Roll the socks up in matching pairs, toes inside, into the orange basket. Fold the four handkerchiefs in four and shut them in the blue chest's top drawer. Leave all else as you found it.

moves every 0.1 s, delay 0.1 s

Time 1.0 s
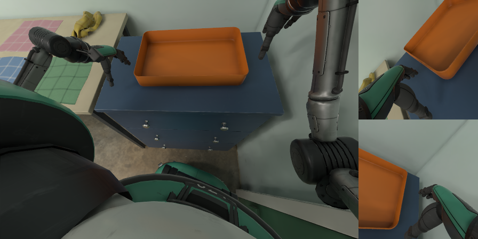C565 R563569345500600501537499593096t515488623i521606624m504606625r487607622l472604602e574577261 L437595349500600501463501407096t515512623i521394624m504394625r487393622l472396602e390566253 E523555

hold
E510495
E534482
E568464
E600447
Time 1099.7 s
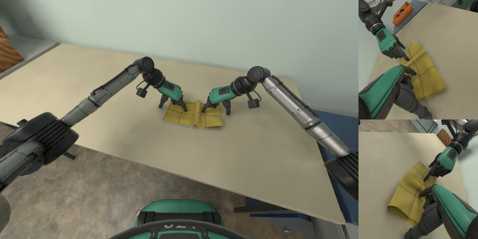C554 R543613344504600505401503514067t515488622i515596626m506543574r490540566l478539560e604574269 L498614350497600505401496514071t515512623i515394623m506456574r490459565l479460559e428568287 E500545

Li501510503
Li501510503
Li501510503
Ri501500500 Li501510502
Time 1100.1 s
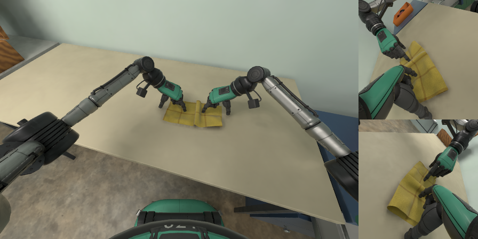C554 R543613344504600505401503514067t515488622i515596626m506543574r490540566l478539560e604574269 L498614351497600505401497514069t515512623i516399625m506456574r490459565l479460559e428568288 E500545

Ri501501500
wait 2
Ri501502500
Li500506502
hold
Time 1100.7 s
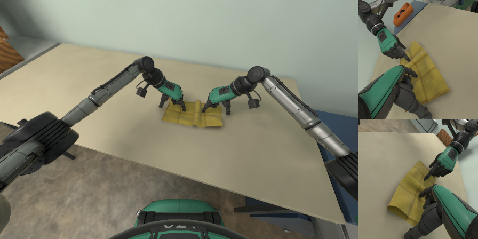C554 R543613344504600505401503514067t515488622i515596626m506543574r490540566l478539560e604574269 L498613351498600505401497514067t515512623i516403626m506456574r490459565l479460559e428568288 E500545

Ri501503499 Li500506501
Ri502504499
Li500504501
Ri501504499
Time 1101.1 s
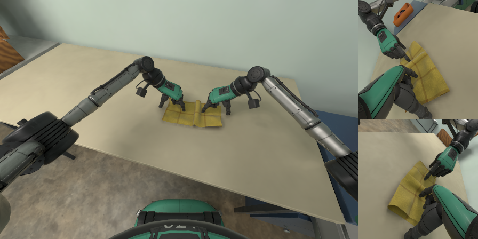C554 R543613344504600505401503514067t515488622i515597626m506543574r490540566l478539560e604574269 L498613351498600505401497514067t515512623i515403626m506456574r490459565l479460559e428568288 E500545

Li500503501
hold
Ri501500500 Li501501500
Li501500500
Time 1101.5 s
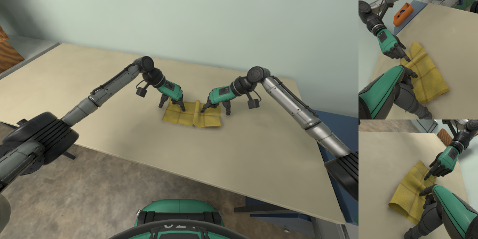C554 R543614344504600505401503514069t515488623i516601625m506543574r490540566l478539560e604574269 L498613351498600505401497514067t515512623i515403626m506456574r490459565l479460559e428568288 E500545

Ri501499500 Li501499499
R499504500499500498500i501498500 L500505500i500499499
R498504501i501498501 L503505499
R497504501i501497501 L505504499
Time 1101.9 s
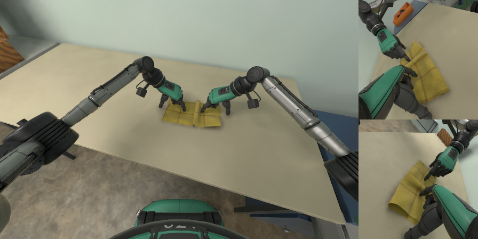C554 R543614344504600505401504514068t515488623i516599625m506543574r490540566l478539560e604574269 L498614351497600505401497514068t515512623i515402625m506456574r490459565l479460559e428568287 E500545

R497504501499500498500i500497501 L506504499
R497504500 L506504499i501500501
R496505500 L506505499500500502500i501501501
R496505501499500498500 L506505499i501502501
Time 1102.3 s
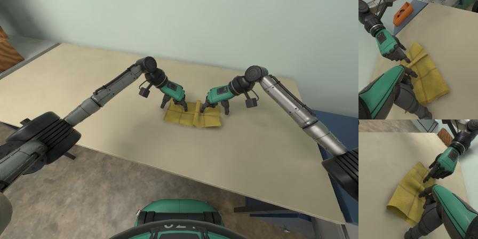C554 R541613345505600505401504514066t515488623i516595626m506543574r490540566l478539560e603574270 L500613350497600506401496514067t515512623i515402626m506456574r490459565l479460559e429568288 E500545

R496504501i501501500 L506505499i501501500
R496504501 L506505500500500502500i501499500
R496505501499500497500 L506505500
R497505501 L505505499i501497499
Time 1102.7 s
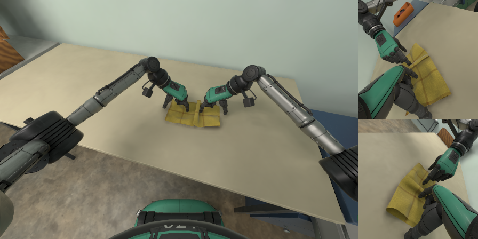C554 R540613345505600504401504514065t515488622i516593626m506543574r490540566l478539560e602574271 L503613350497600506401496514066t515512623i515406626m506456574r490459565l479460559e430568288 E500545

Ri500504500 Li501496499
L501505500500501502500
Ri500505499
Ri501504499 L500504500500500502500
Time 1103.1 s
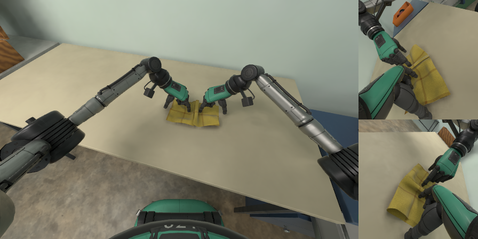C554 R539613345506600504401505514066t515488622i515594627m506543574r490540566l478539560e602574271 L504613350497600506401496514067t515512623i515403626m506456574r490459565l479460559e431568289 E500545

Ri501505498
Ri501506499
Ri501505499 Li501499500
hold
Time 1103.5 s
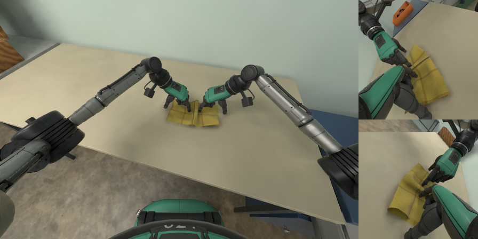C554 R539613345506600504401505514068t515488622i515598626m506543574r490540566l478539560e602574271 L504613350496600506401495514067t515512623i515403626m506456574r490459565l479460559e431568289 E500545

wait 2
Ri501501500 Li501500500
hold
Ri501500500
hold
Ri501499500
Li501501501
Ri501498501
hold
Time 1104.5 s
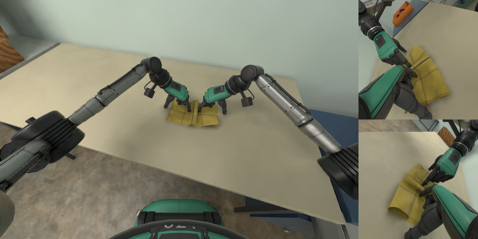C554 R539613345506600504401505514068t515488623i516598625m506543574r490540566l478539560e602574271 L504613350496600506401495514067t515512623i515403626m506456574r490459565l479460559e431568288 E500545

R502504499i501497501 L498505501i501500500
R505503499i501497501 L495504501
R507503499 L492503501i501499499
R508503499499500499500i501495501 L490502502i501500500
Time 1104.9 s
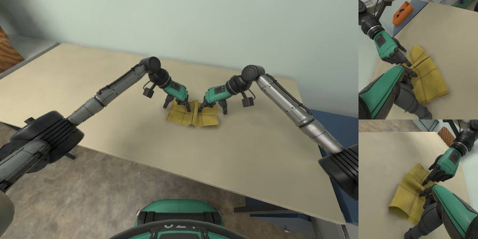C554 R540613345506600504401505514068t515488623i516599625m506543574r490540566l478539560e602574271 L503613350496600506401495514068t515512623i516400625m506456574r490459565l479460559e431568288 E500545

R509502499 L489502502
R510502499 L489502502i500503501
R509502499500500499500 L490502501
R509502498i500496501 L490502501i500505501
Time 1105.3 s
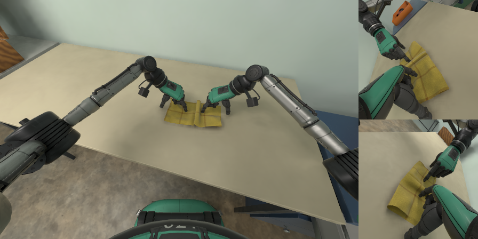C554 R543613344506600504401505514067t515488623i516597626m506543574r490540566l478539560e603574270 L499613350496600506401495514069t515512623i516399625m506456574r490459565l479460559e429568288 E500545

R509502498 L490502501
R509502499 L490502502i500504501
R509502499 L490502502i500504501
R509502499 L489502502
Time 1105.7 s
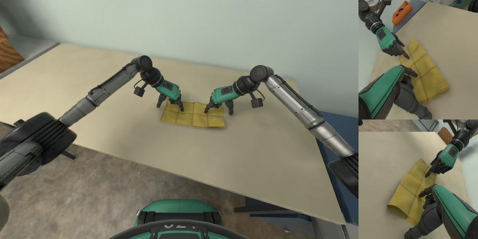C554 R546613344506600504401505514067t515488623i516596626m506543574r490540566l478539560e605573268 L495613351496600506401495514068t515512623i516401625m506456574r490459565l479460559e427568287 E500545

R508502499 L491502501
L494502501i500505501
hold
Ri500495501 Li500505501
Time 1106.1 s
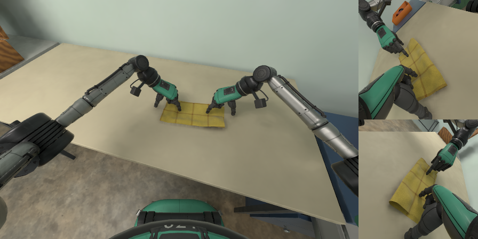C554 R548613343506600504401505514068t515488623i516598626m506543574r490540566l478539560e606573267 L493613351496600506401495514068t515512623i516401625m506456574r490459565l479460559e425568286 E500545

Li500505501
Li500505501
hold
Li500506501
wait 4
Li501506502
Ri500494501
Li501506501
Li500505501
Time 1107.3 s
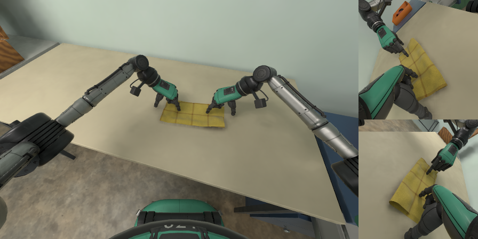C554 R548613343506600504401505514068t515488623i515598626m506543574r490540566l478539560e606573267 L492613351496600506401495514066t515512623i515404626m506456574r490459565l479460559e425568286 E500545

Li500504500
Li500503501
hold
Ri500494501 Li501502500
hold
Li501500500
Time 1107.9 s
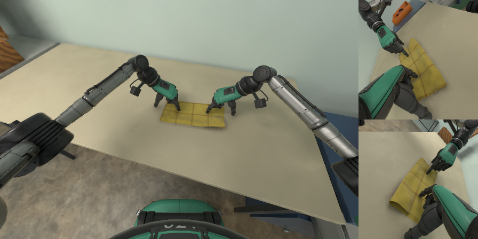C554 R548613343506600504401505514068t515488623i515598626m506543574r490540566l478539560e606573267 L492613351496600506401495514067t515512623i515403626m506456574r490459565l479460559e425568286 E500545

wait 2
Ri501494501
hold
Li500501500
hold
Li500501500
hold
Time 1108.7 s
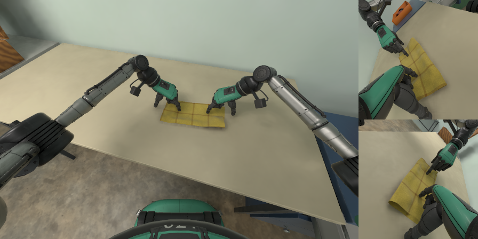C554 R548613343506600504401505514067t515488623i515596626m506543574r490540566l478539560e606573267 L492613351496600506401495514068t515512623i515401625m506456574r490459565l479460559e425568286 E500545

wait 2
Li500502501
hold
Li500503501
Li500502500
Li500501500
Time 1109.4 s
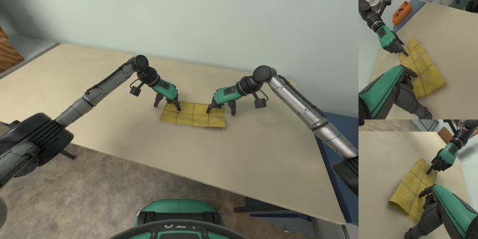C554 R548613343506600504401505514067t515488623i515596626m506543574r490540566l478539560e606573267 L492613351496600506401495514068t515512623i515401626m506456574r490459565l479460559e425568286 E500545

hold
hold
R503498500500500500500 L498498500
R504494499 L497494500i501501500
R503491499 L497491501i501500500
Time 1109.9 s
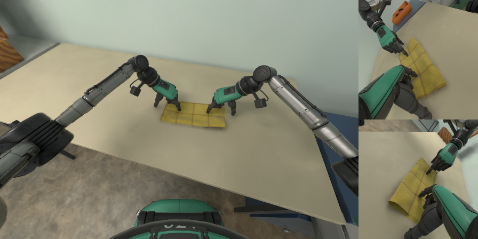C554 R548613343506600504401505514067t515488623i516596626m506543574r490540566l478539560e607573267 L492613351496600506401495514068t515512623i515401625m506456574r490459565l479460559e425568286 E500545

R501490500i499510499 L499490500i500494499
R495493501i499513498 L503494499i499493498
R489497501i499510497 L508498498
R485500501 L510500498
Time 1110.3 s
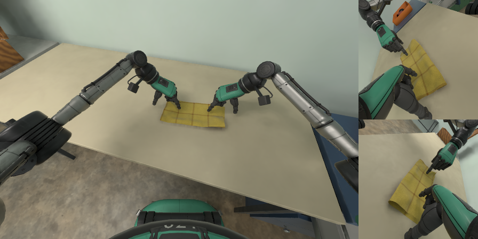C554 R549610343506600504401505514069t515488622i515601625m506543574r490540566l478539560e607572267 L492610351495600506401494514070t515512623i515397624m506456574r490459565l479460559e424567287 E500545

R484500501i500502499 L510500498i500499500
R484500501 L511500498
R485500501 L510499498
R491499501 L506499499
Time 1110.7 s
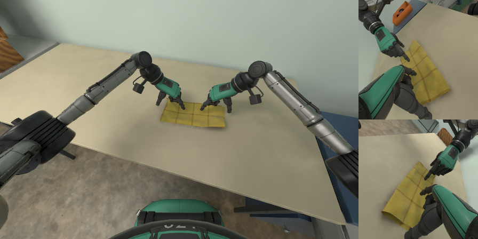C554 R543609343506600504401505514071t515488623i515605624m506543574r490540566l478539560e604573269 L495610350495600506401494514071t515512623i515394624m506456574r490459565l479460559e427567287 E500545

R497499500 L502500499
hold
hold
hold
hold
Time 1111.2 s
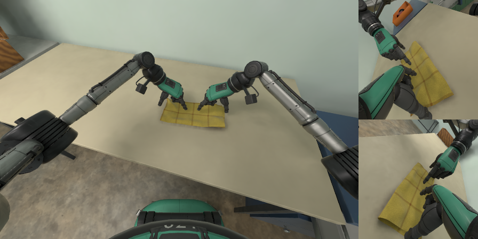C554 R540609344506600504401505514071t515488623i515605623m506543574r490540566l478539560e603573270 L498610350495600506401494514071t515512623i515394624m506456574r490459565l479460559e427567287 E500545

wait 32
R500502500 L500502500500499499500
R500505500 L500504500
R500506500501500501500 L500506500
R500506500 L500506500500500499500
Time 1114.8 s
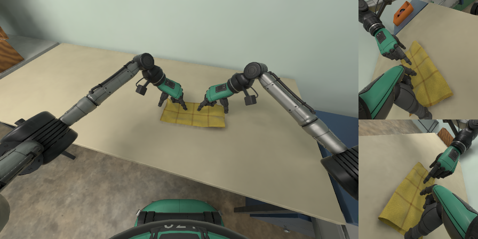C554 R540611344506600504401505514071t515488623i515605623m506543574r490540566l478539560e603574270 L498611350496600506401495513071t515512623i515394624m506456574r490459565l479460559e427568287 E500545

R500506499 L500506499
R500506499 L500505500
hold
hold
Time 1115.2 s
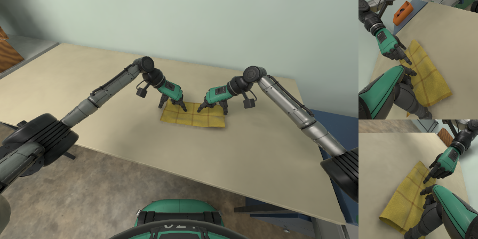C554 R540613344505600505401504514071t515488623i515605623m506543574r490540566l478539560e603574269 L498613350496600506401496513071t515512623i515394624m506456574r490459565l479460559e427569286 E500545

hold
R500500500 L500500499
R500501500 L500501499
R500502500 L500502500
R500502500
R500503500i500501500 L500502500
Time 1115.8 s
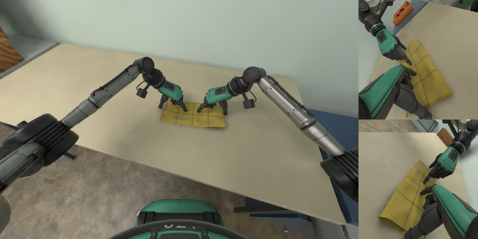C554 R540614344505600505401504514071t515488623i515605623m506543574r490540566l478539560e603575269 L498614350497600506401496513071t515512623i515394624m506456574r490459565l479460559e428569286 E500545

hold
Ri501500500 L500503500
hold
Li501500500
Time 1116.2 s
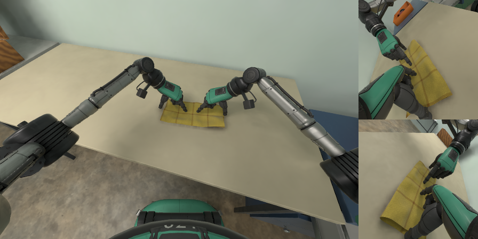C554 R540614344504600505401503514072t515488623i515606623m506543574r490540566l478539560e603575269 L498614350497600506401496513071t515512623i515394624m506456574r490459565l479460559e428569287 E500545

hold
Ri501499500
Ri501497501
R500502500i501495501
R498502500i501494502 L502503500
R496503500i501492503 L504503499
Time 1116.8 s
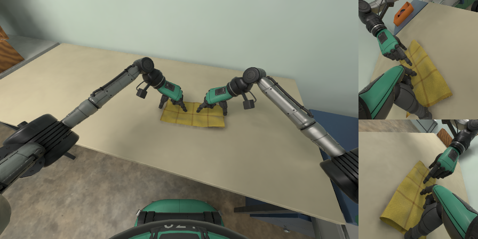C554 R540614344504600505401503515072t515488623i515606623m506543574r490540566l478539560e603575269 L498614350498600506401497513071t515512623i515395624m506456574r490459565l479460559e428569286 E500545

R495503501i501491503 L505503499i500498499
R495504501i501492502 L505503499499501501500
R495505501498500498500i501494502 L505504499i501496499
R495505500i501495501 L506504499i501494498
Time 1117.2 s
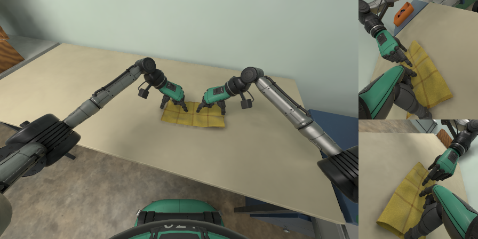C554 R538614345503600506401503515068t515488623i515598625m506543574r490540566l478539560e601575270 L500614350498600506401497514069t515512623i515398625m506456574r490459565l479460559e429569287 E500545

R494505500i501497501 L506503500500500502500
R494505500i501500500 L505503500i501495498
R494505500 L505503500
R495505500i501505499 L505503499
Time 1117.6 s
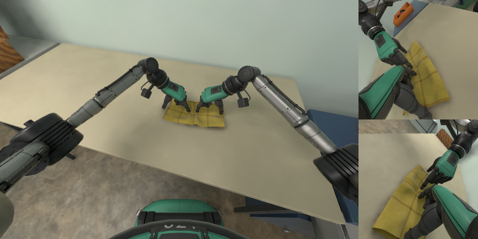C554 R535613345504600505401503515064t515488622i515591627m506543574r490540566l478539560e600575271 L502614350497600505401497514071t515512623i515394624m506456574r490459565l479460559e430569288 E500545

R497505500499499498500i501506499 L503503500500501502500i501497499
Ri501507499
hold
Ri501506499
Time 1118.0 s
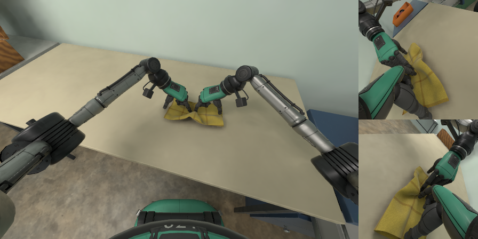C554 R534613345504600505401503514065t515488622i516593627m506543574r490540566l478539560e599575272 L503614350497600506401496514072t515512623i515393623m506456574r490459565l479460559e431569288 E500545

Li501499500
Ri501506499 Li501500500
hold
Ri501506499
Ri501506498 Li501501500
Ri501507498
